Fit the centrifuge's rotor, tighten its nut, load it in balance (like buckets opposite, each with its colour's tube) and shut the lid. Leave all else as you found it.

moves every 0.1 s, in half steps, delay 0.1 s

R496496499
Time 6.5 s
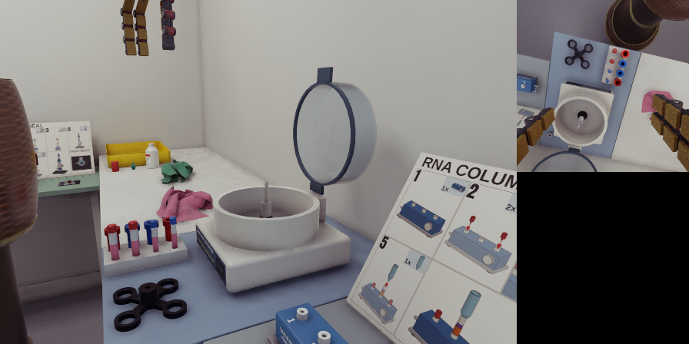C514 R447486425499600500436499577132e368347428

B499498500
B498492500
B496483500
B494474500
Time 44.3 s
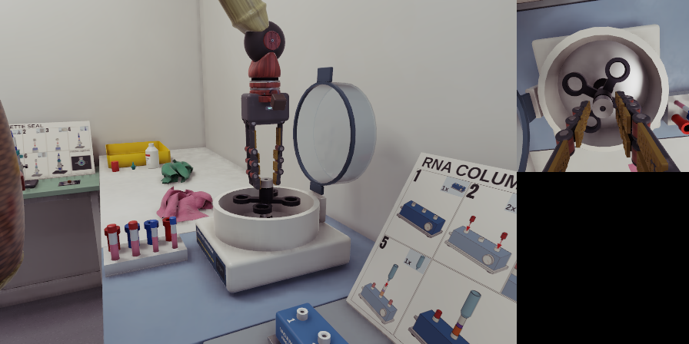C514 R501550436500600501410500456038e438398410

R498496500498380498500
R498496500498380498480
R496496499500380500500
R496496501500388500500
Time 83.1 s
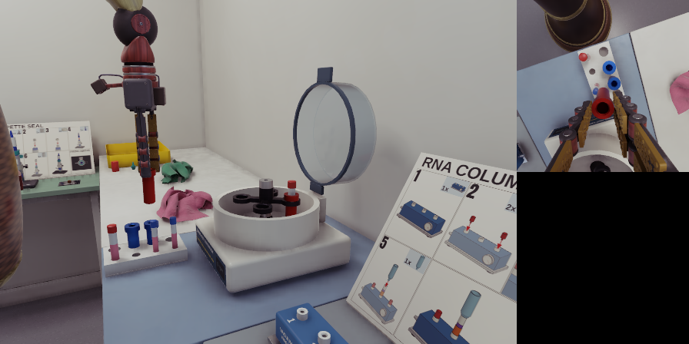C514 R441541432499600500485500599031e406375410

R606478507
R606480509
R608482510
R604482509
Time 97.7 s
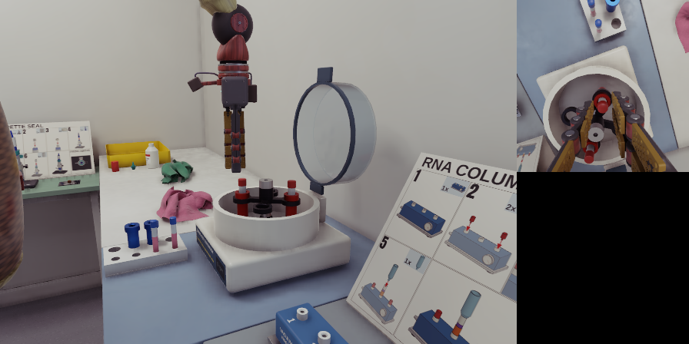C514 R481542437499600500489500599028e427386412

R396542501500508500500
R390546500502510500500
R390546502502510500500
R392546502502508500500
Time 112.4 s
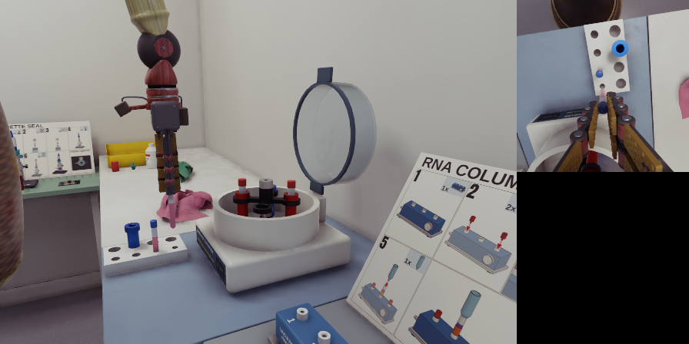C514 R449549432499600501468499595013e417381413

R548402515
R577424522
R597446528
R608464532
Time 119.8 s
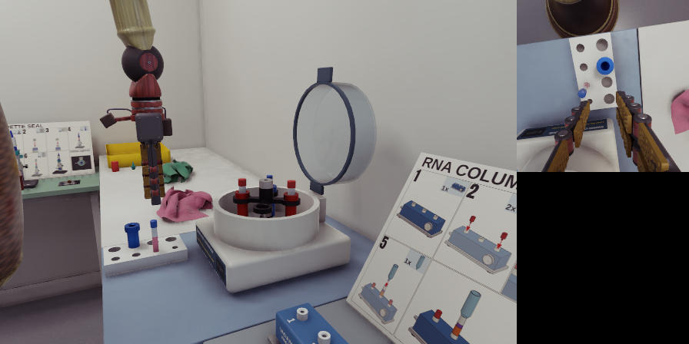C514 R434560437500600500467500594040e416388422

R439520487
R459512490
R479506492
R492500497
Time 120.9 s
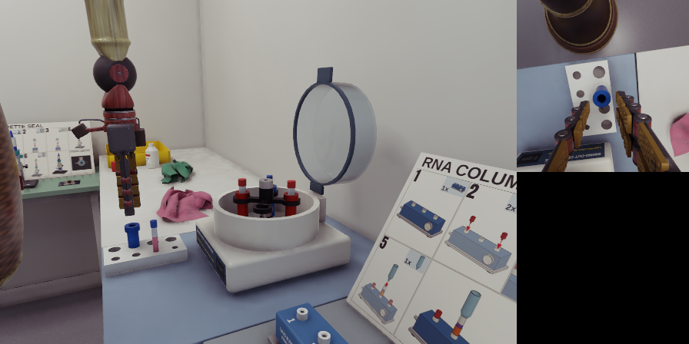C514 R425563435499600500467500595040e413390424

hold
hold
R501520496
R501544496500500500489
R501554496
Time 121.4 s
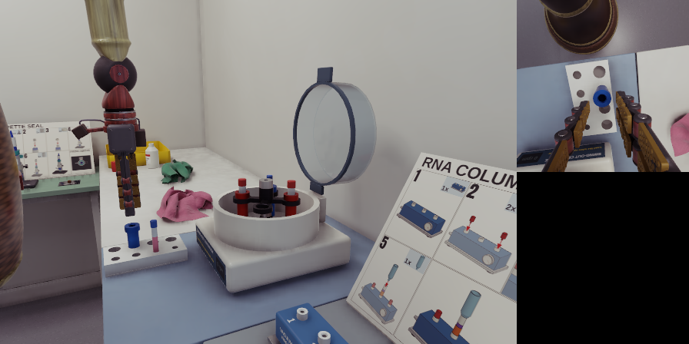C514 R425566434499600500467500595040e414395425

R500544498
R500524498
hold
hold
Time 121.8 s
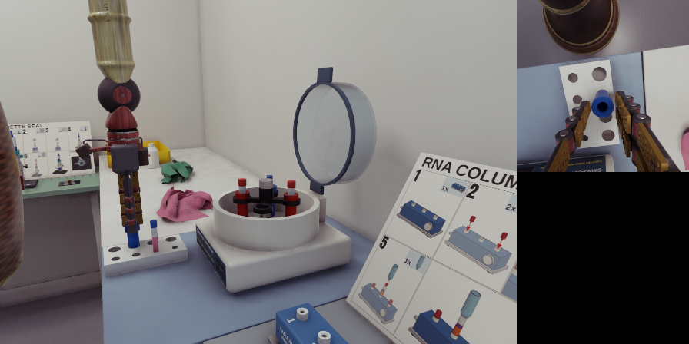C514 R425574435499600500467500594032e415401426

hold
hold
hold
hold
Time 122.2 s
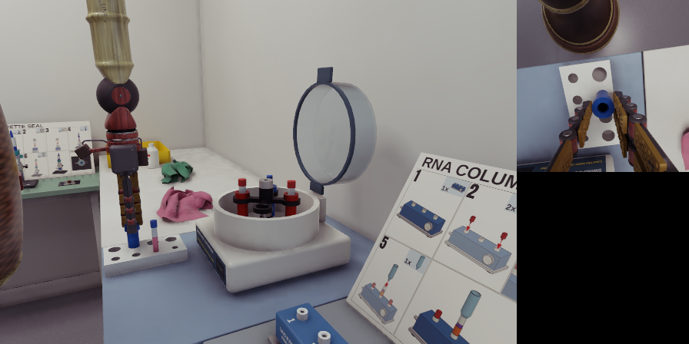C514 R425574434499600500467500595032e415401425

hold
R499496496
hold
R499492496
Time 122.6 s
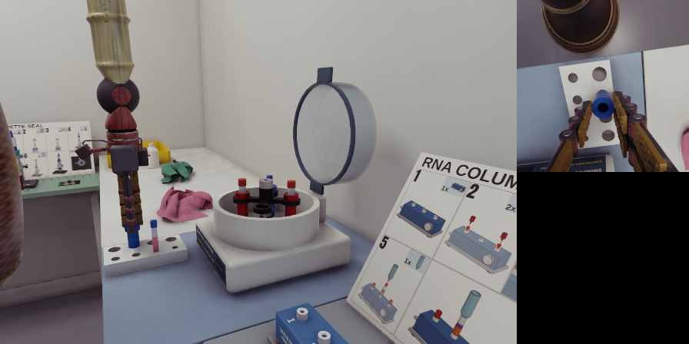C514 R425574434499600500467500595032e415401425

R498472498
R498446498
R500418498500494500500
R501404496500488502500
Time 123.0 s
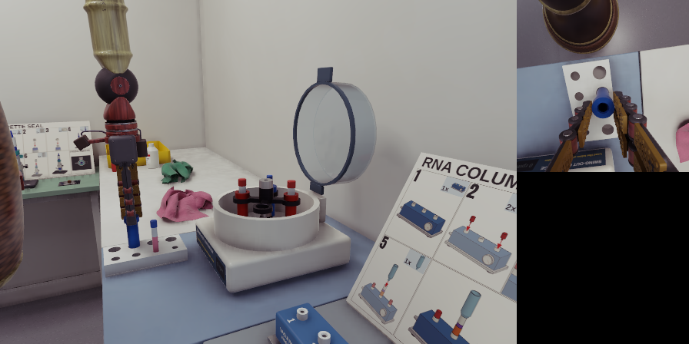C514 R425567434500600500467500594032e414396424

R511400496500484500500
R524408492500482500500
R549424487500480502500
R578440484500480502500
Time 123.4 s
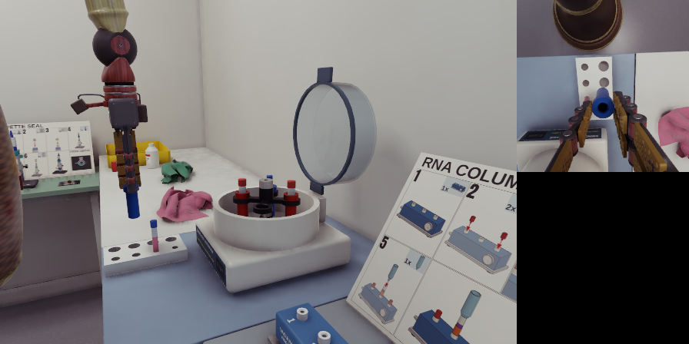C514 R428549434500600501457499590032e408379418

R601458482498482500500
R611472480498484500500
R612480478498484500500
R612480478500484498500
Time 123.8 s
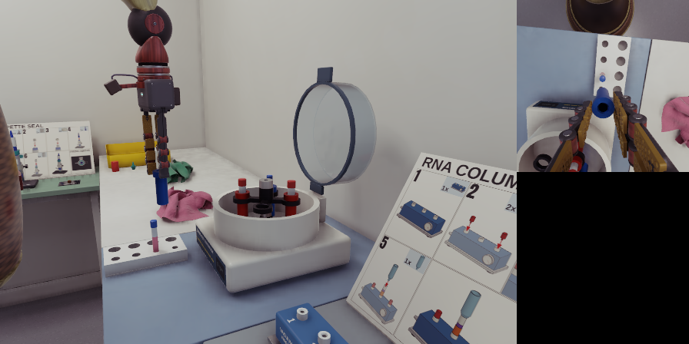C514 R448541431498600500446499584032e412375411

R608480477500482498500
R608482477498482498500
R610482480498482498500
R609482481500484498500
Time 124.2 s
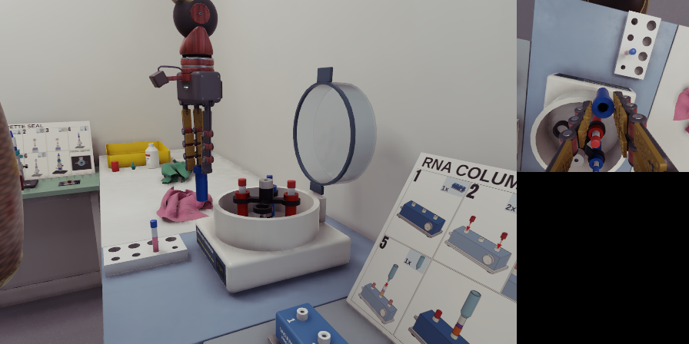C514 R470539426498600500436499577032e421378406

R605480481500484498500
R599482482500484498500
R584484485498486498500
R563490487498490498500
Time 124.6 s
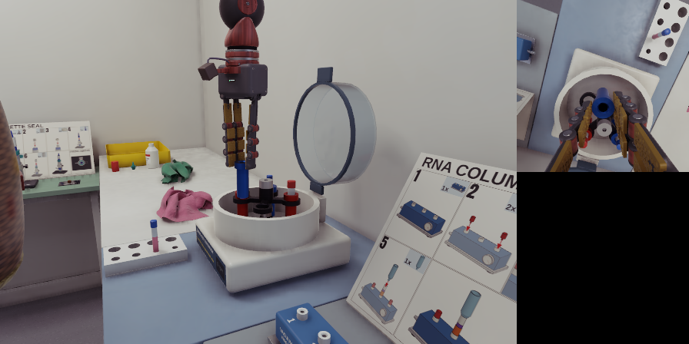C514 R492536423498600500428498569032e430382402

R540502493
R519512497500496498500
R504510499500498498500
R498502500
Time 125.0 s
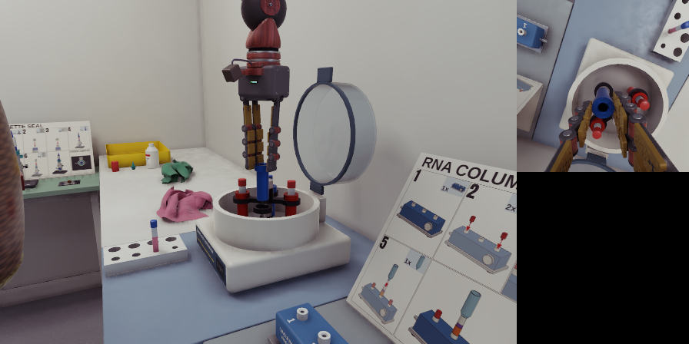C514 R500537421498600500425499566032e435387401

hold
hold
hold
R498496502
R495496503
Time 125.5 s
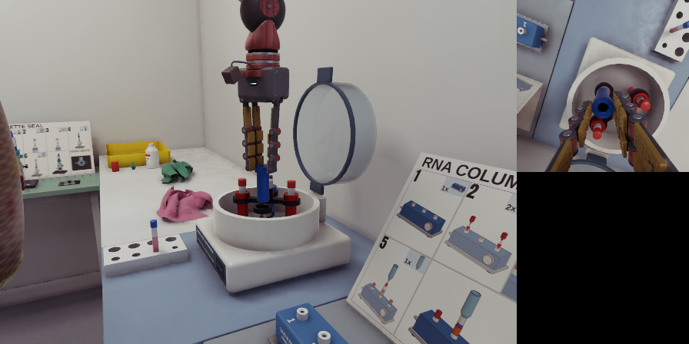C514 R500538421499600500425499566032e435387401

R495494503
hold
hold
hold
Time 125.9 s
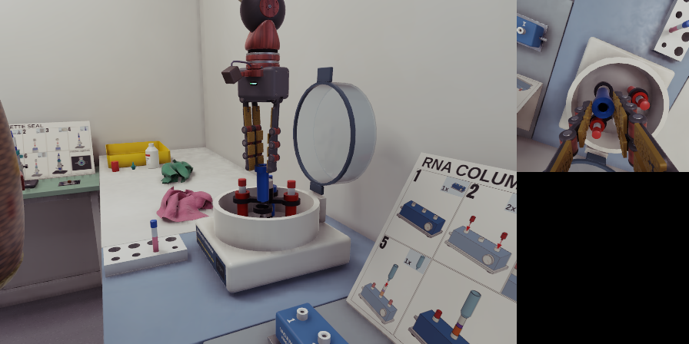C514 R499537422499600500425499566032e435387401

R498508502
R497518504
R495524503
R497522504
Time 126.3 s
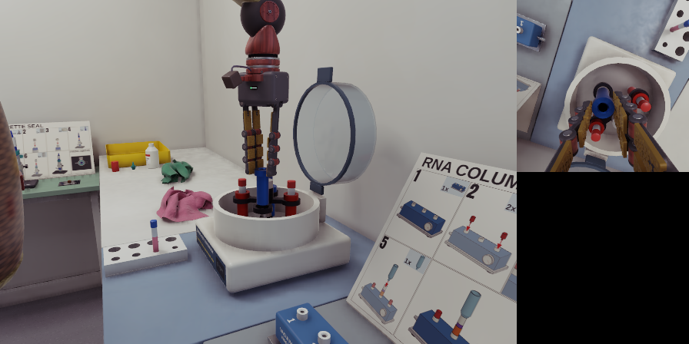C514 R499541422499600500425499566032e436389402

R498530502
R496540499
R496550497
R498552500
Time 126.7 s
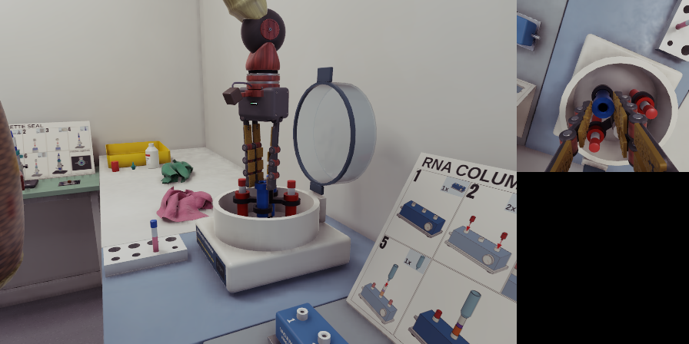C514 R499548422498600500425499566032e438393403

R498546500
R496532499
R496514499
hold
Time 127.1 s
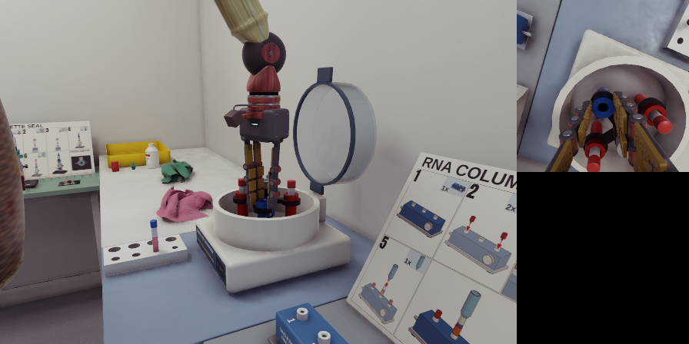C514 R500557422499600500425499566032e442400404

hold
hold
hold
R498496500500500500500
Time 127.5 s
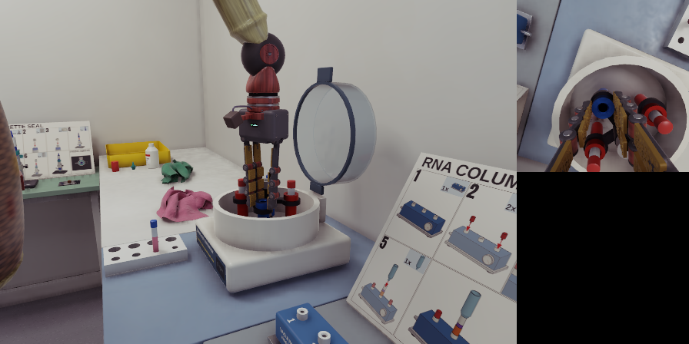C514 R500557422499600500425499566032e442400404

hold
hold
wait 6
R496496499500500500508
hold
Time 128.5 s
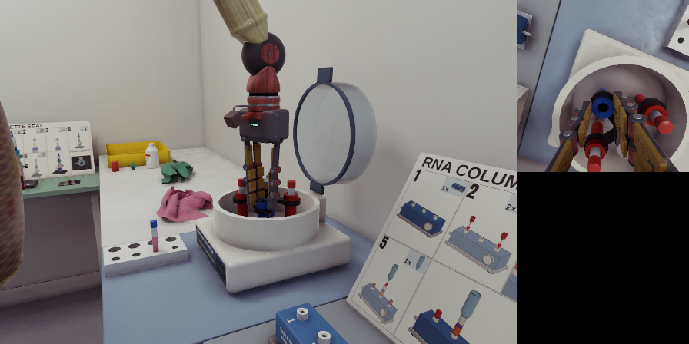C514 R500557422499600500425499566031e442400404

hold
hold
hold
hold
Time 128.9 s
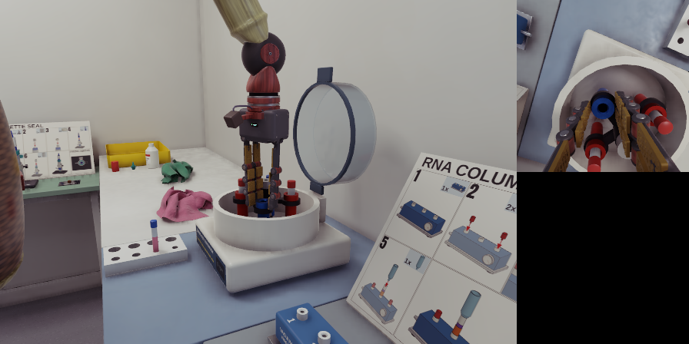C514 R500557422499600500425499566040e442400404

R498484502
R496462501
R494442501
R490436500
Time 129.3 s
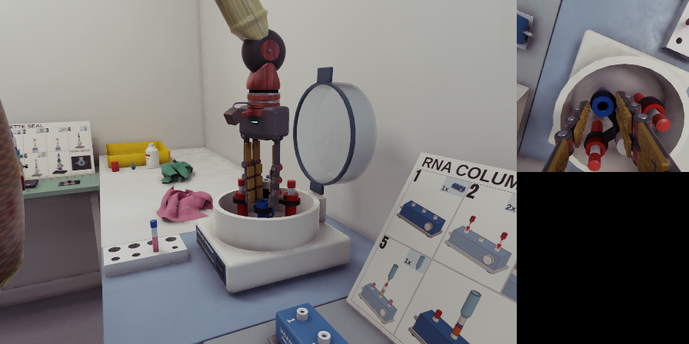C514 R500554422499600500425499566040e441398403

R477448502
R461468503
R438494507500500500484
R417514509
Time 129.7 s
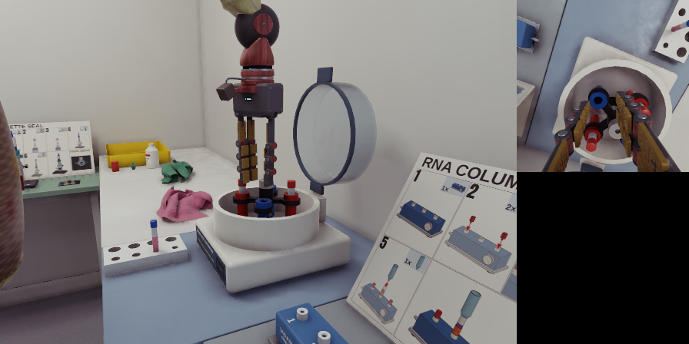C514 R494544422499600500425499566040e434389403

R402528511
R395534509
R393536509
R393538509
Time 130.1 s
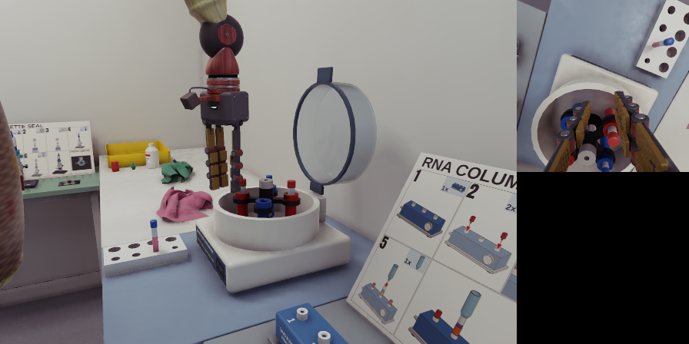C514 R478549424500600500425500566032e430387406

R393538509
R395536509
R399534510
R409532508
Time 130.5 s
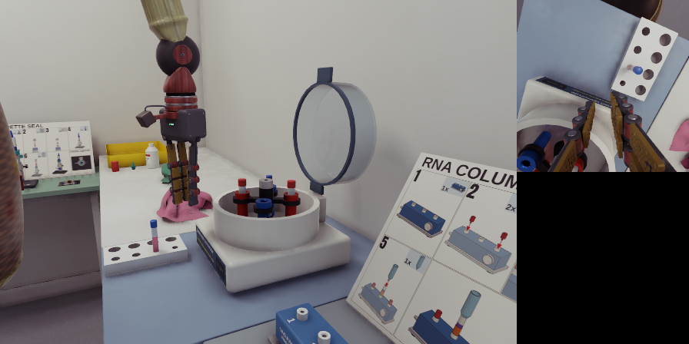C514 R454558426500600500425500566024e424389412

R426526507
R443518502
R465510502
hold
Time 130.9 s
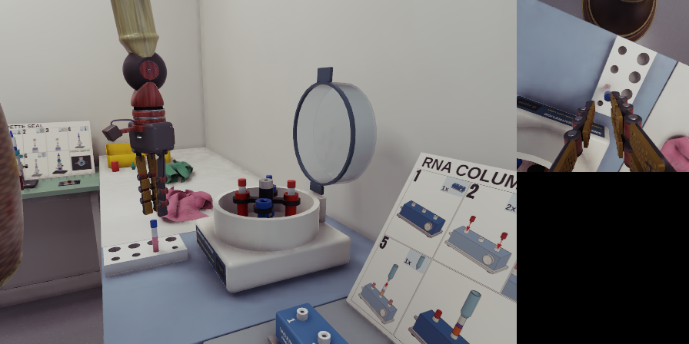C514 R440563428500600500425500566024e421391416

hold
hold
hold
hold
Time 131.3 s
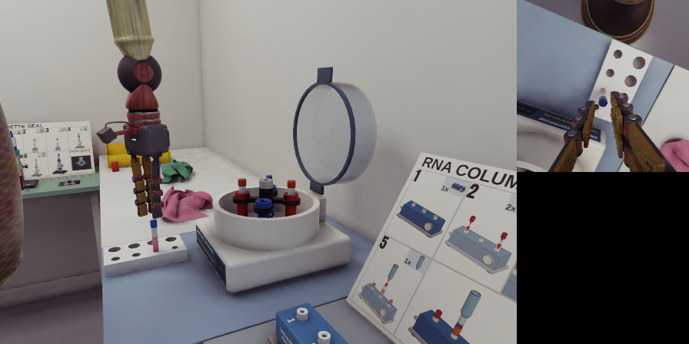C514 R440564428499600500425499566024e421391416

hold
R498498498
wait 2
R498512498
R498526498500500500486
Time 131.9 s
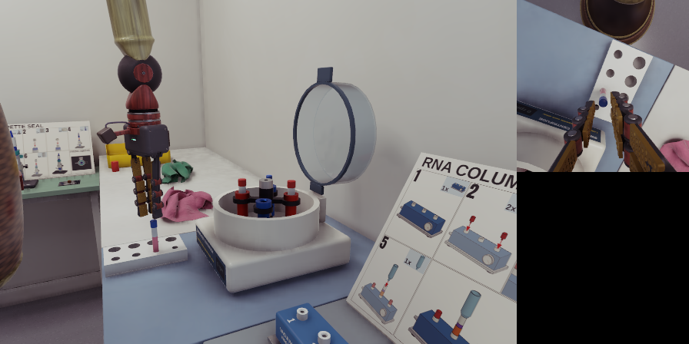C514 R440564428499600500425499566024e421392416

R496532497
R500524500
R498514498
hold
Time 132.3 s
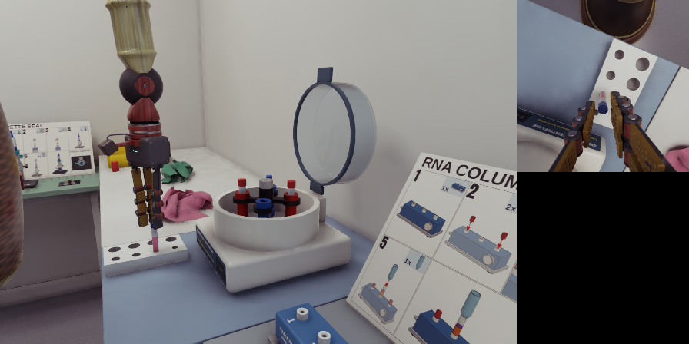C514 R439570428499600500425499566021e424397418

R498496498
hold
hold
hold
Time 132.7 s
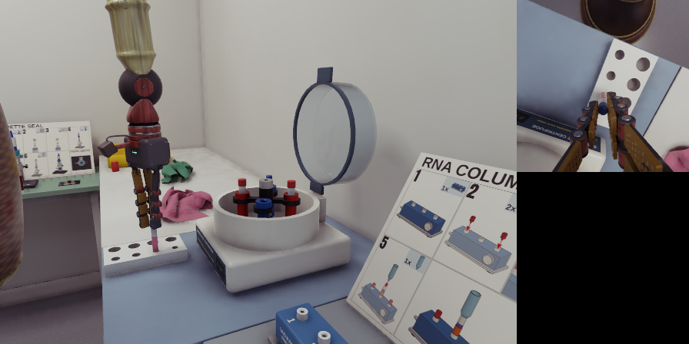C514 R439570428499600500425499566013e424397418

hold
R500472498
R498446498
R498416498
R496404497
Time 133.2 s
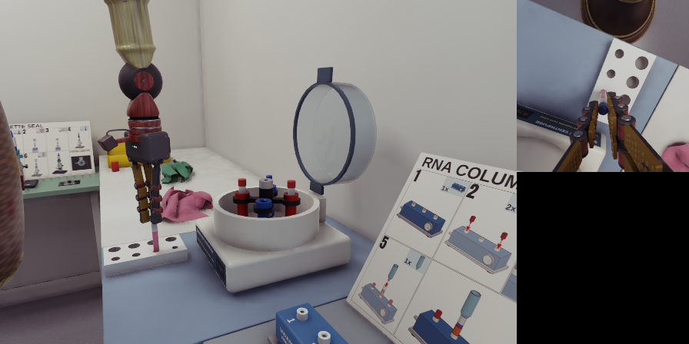C514 R440565428500600500425500566013e422393417

R507396497
R517398497
R540412495
R565428492
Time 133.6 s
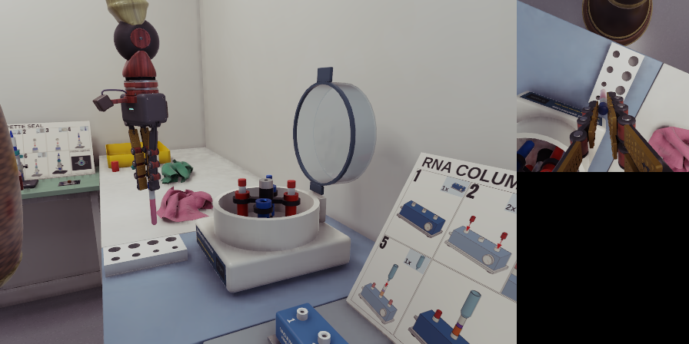C514 R442544427500600500425500566013e411374409

R590448488
R604462489
R610474488
R610476488
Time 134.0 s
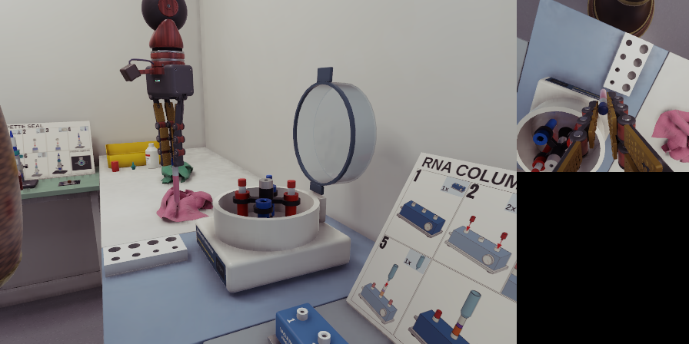C514 R460534426498600500425499566013e416373404

R608476487
R606476487
R602478488
R596480489
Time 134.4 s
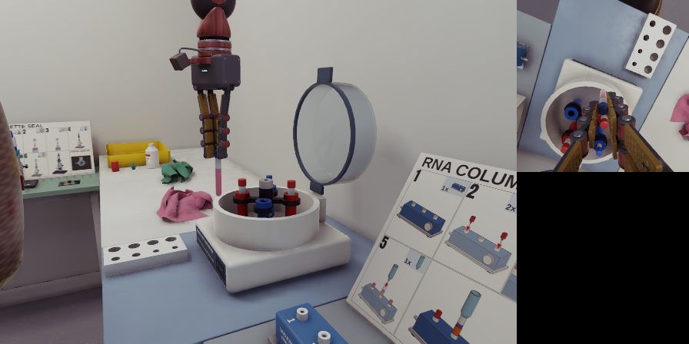C514 R482531423498600500425498566013e425377402

R581484492
R562488493
R537502497
R517510497
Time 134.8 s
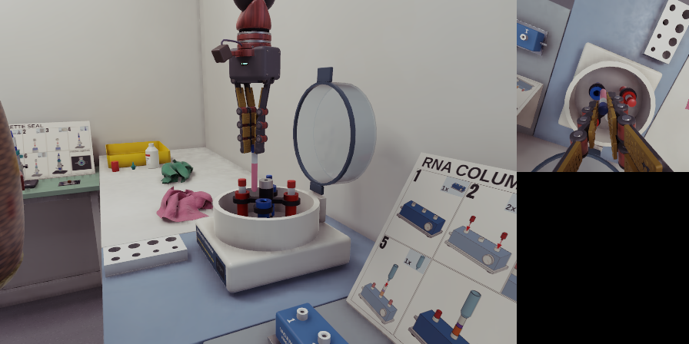C514 R497529422498600500425498566013e430380401

R502512498
hold
hold
hold
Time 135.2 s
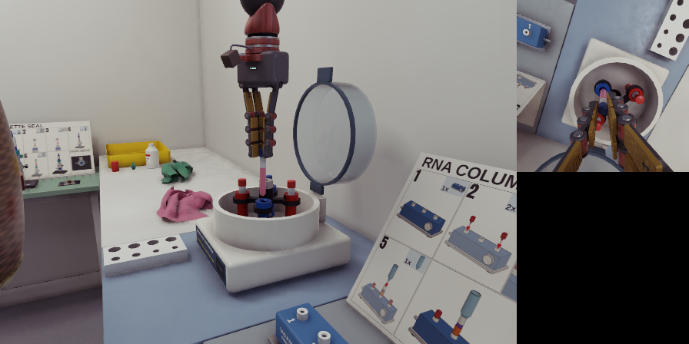C514 R499531422499600500425499566013e432382401

hold
R498496502
hold
R495496503
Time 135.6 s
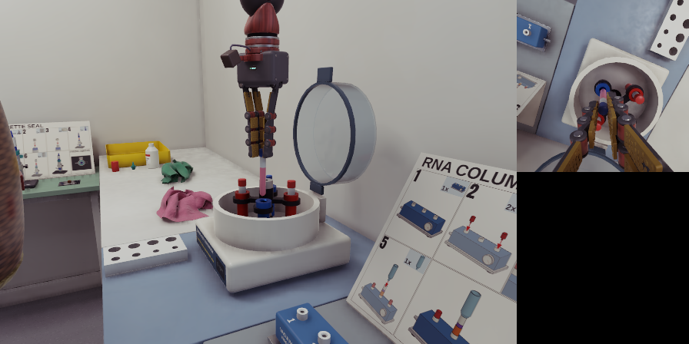C514 R500531422499600500425499566013e432382401

hold
hold
hold
R498506498
R501516496
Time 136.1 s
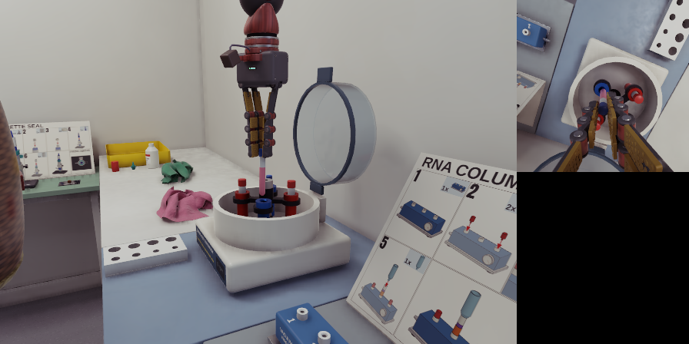C514 R499531422499600500425499566013e432382401

R501524496
R500528500
R498536502
R498546502
